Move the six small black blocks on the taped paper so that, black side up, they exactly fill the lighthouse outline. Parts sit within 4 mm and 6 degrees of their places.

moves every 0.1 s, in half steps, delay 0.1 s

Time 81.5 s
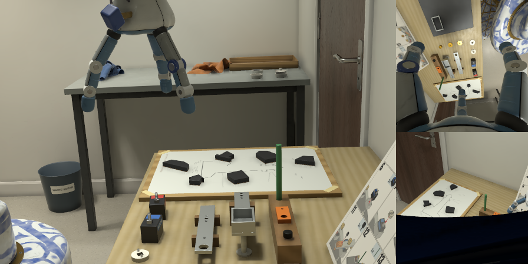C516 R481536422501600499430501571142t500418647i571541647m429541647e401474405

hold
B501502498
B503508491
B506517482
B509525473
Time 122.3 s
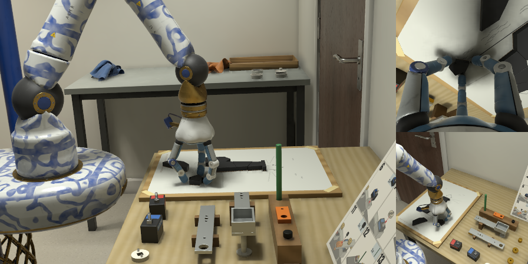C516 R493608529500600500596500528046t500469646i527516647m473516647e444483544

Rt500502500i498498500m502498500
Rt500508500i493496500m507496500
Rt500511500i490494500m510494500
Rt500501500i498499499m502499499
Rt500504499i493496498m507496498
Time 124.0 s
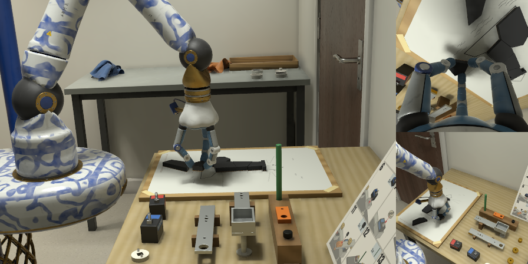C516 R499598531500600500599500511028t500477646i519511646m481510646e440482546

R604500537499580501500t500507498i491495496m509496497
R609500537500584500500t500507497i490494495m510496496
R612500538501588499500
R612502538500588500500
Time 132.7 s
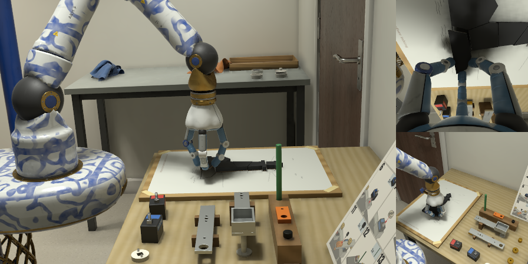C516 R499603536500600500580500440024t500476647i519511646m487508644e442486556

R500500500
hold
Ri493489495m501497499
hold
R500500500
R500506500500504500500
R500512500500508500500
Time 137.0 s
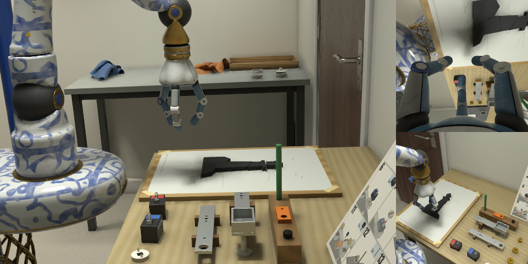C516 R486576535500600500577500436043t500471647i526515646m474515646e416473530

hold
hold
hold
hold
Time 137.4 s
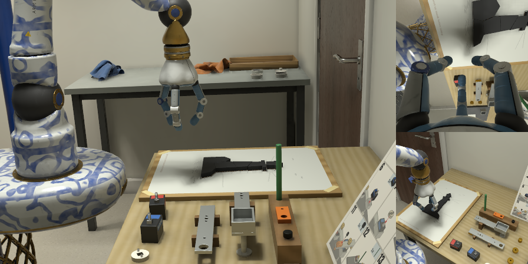C516 R486576535500600500577500436043t500471647i526515646m474515646e416473530

hold
hold
hold
hold
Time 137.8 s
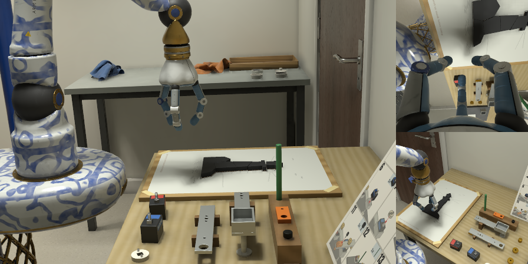C516 R486576535500600500577500436043t500471647i526515646m474515646e416473530

done
